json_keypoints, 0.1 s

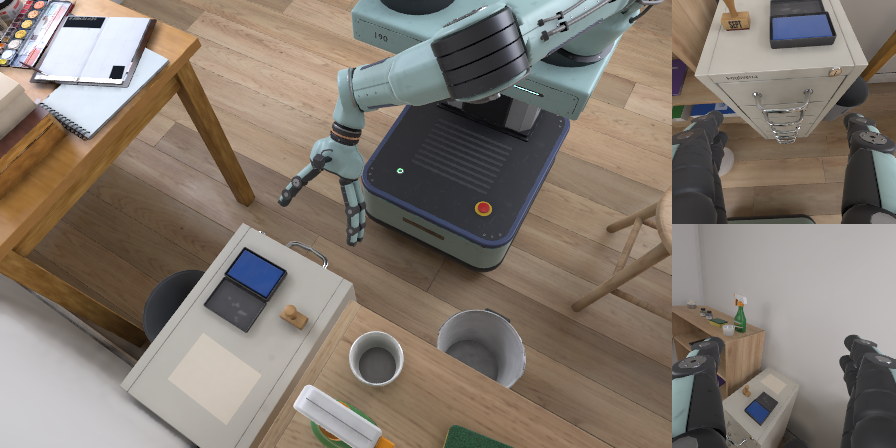R 544 -319 616, 86 51 -7, 51 -85 13, 152, tips 0 -92 177, 15 90 178, -15 90 178. L 555 -121 104, 67 -1 -75, 0 -100 1, 152, tips 0 92 177, 15 -90 178, -15 -91 178. Camera 917 263 1060, -34 -32 -89, -53 84 -10
{"right": {"points": [441.1, -380.4, 624.3, 499.9, -246.3, 605.1, 588.3, -392.6, 626.9], "thumb": [0.0, -91.8, 176.7], "index": [15.2, 90.1, 178.2], "middle": [-15.2, 90.1, 178.2]}, "left": {"points": [475.2, -120.6, 193.0, 555.0, -207.4, 104.0, 555.4, -35.1, 103.1], "thumb": [0.0, 91.7, 177.1], "index": [15.2, -90.3, 178.3], "middle": [-15.2, -90.9, 178.1]}}

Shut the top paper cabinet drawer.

{"right": {"points": [441.2, -380.2, 624.6, 500.1, -246.1, 605.2, 588.4, -392.4, 627.2]}, "left": {"points": [472.1, -121.4, 203.1, 552.1, -207.4, 113.6, 551.8, -35.1, 113.5], "thumb": [0.0, 91.6, 177.2], "index": [15.2, -90.1, 177.5], "middle": [-15.2, -90.8, 178.2]}}
